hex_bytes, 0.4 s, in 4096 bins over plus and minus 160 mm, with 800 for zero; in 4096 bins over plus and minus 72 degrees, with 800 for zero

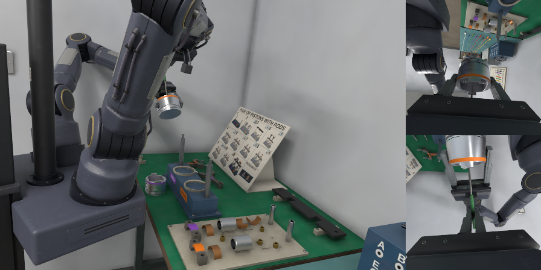R -121 41 973, -44 53 73, -85 1 -52, 7. L -95 155 935, 49 31 -81, 86 0 51, 72. Base. Camera 484, 3 25 97, 100 -10 0

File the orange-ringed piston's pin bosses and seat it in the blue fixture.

7337E57947FD800815FFF8008008008008008006E6800800800
